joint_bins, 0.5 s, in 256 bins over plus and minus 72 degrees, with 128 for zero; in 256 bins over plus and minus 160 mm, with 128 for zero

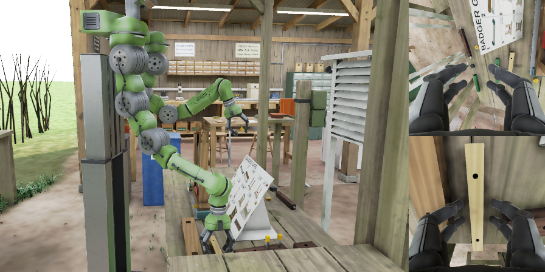R joints 19 3 21 47 156 84 119, 444 -323 731, 0 0 -100, 95 30 0, 48, tips 19 -32 146, 18 32 146, -18 32 147, -18 -32 147. L joints 5 -28 69 83 131 126 129, 512 253 1088, 39 11 -91, -92 2 -39, 37, tips 19 27 146, 18 -27 146, -18 -27 146, -18 28 146. Torso joints 841. Base. Camera 531 -1439 1364, -12 98 -18, 99 13 1

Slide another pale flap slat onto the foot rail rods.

128 129 127 127 129 126 129 77 128 132 128 128 124 128 128 124 128 128 132 128 128 128 128 128 128 128 128 76 128 128 128 128 128 128 128 128 128 128 128 128 128 128 128 128
